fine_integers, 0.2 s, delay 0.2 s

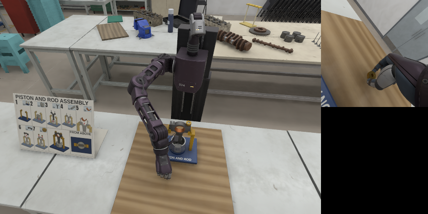R 644 23 43, 0 0 -100, 86 51 0, 9, tips 13 24 104, 13 55 105, 6 36 56, -8 33 51, -18 33 45. Base. Camera 998 111 789, -70 -23 -68, -30 95 0
64353,2272,4285,15609,27228,10,907,1309,2400,10399,1276,5487,10537,564,3646,5595,-808,3340,5059,-1758,3290,4546,0,0,0

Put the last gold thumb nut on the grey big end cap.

63367,1898,7039,15109,28051,-1433,0,1437,3525,10057,1444,4324,10217,567,3752,5270,-804,3437,4746,-1779,3393,4338,5,1,-1
